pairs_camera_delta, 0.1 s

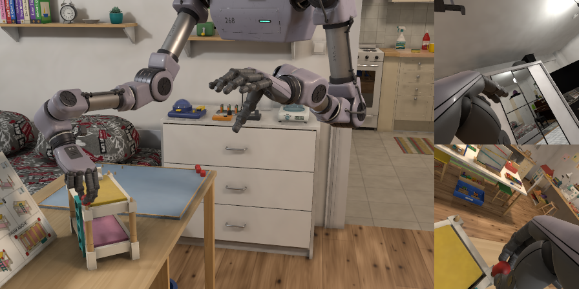R -336 134 1221, 0 97 26, 75 17 -64, 15, tips 15 31 124, 22 62 125, 5 59 125, -12 43 56, -28 40 51. L 22 -76 967, -71 65 -27, 35 66 66, 96, tips 15 12 123, 26 -105 124, 5 -106 125, -16 -106 122, -40 -102 103. Base. Camera 679, 0 -96 -28

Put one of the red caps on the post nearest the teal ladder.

R: position x=+0 y=+7 z=+2 rotation rx=-0.6 ry=+0.0 rz=+0.0 grip=-14 thumb thumb_x=+1 thumb_y=+16 thumb_z=-5 index index_x=-1 index_y=-7 index_z=-2 middle middle_x=+0 middle_y=-9 middle_z=-4 ring ring_x=+0 ring_y=+0 ring_z=+0 little little_x=+0 little_y=-1 little_z=+0 | base forward=+0 left=+0 turn_left=+0.0
